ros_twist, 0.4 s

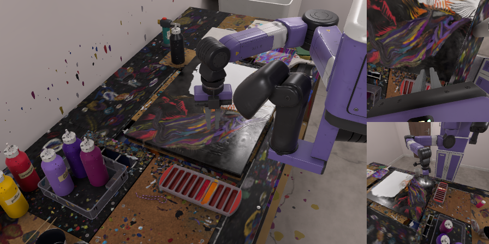R 691 -98 148, 0 0 -100, -89 -46 0, 15. Camera 376 634 880, 37 -64 -67, -89 -46 -5

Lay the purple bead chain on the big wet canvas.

twist: {linear: {x: 0.131, y: 0.207, z: -0.010}, angular: {x: -0.01, y: 0.00, z: 0.38}}
gripper: {position: 0.015}
